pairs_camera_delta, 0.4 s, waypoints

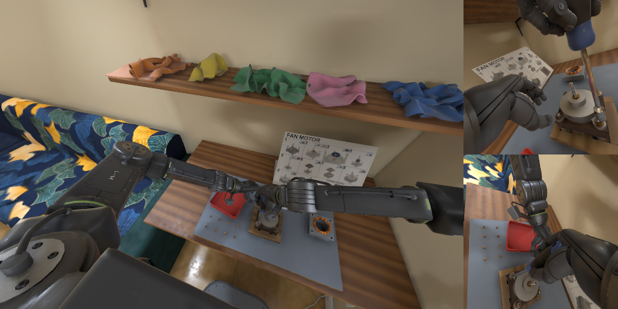R 106 178 535, -3 76 65, -41 -60 69, 20, tips 13 22 105, 21 53 105, 5 56 105, -8 36 47, -18 35 43. L 107 194 671, 42 75 51, -87 50 -2, 26, tips 12 -20 104, 20 -59 106, 5 -58 105, -8 -34 55, -18 -33 50. Base. Camera 752, 0 -70 -71

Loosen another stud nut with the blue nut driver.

R: position x=+0 y=-5 z=+1 rotation rx=+1.5 ry=+20.3 rz=+20.6 grip=-15 thumb thumb_x=+0 thumb_y=+10 thumb_z=-2 index index_x=-1 index_y=-4 index_z=-1 middle middle_x=+1 middle_y=-5 middle_z=-2 ring ring_x=+0 ring_y=-1 ring_z=+0 little little_x=+0 little_y=+0 little_z=+0 | L: position x=-1 y=+0 z=+0 grip=+1 thumb thumb_x=+0 thumb_y=+0 thumb_z=+0 index index_x=+0 index_y=+0 index_z=-1 middle middle_x=+0 middle_y=+0 middle_z=+0 ring ring_x=+0 ring_y=+0 ring_z=+0 little little_x=+0 little_y=+0 little_z=-1 | base forward=+0 left=+0 turn_left=+0.0
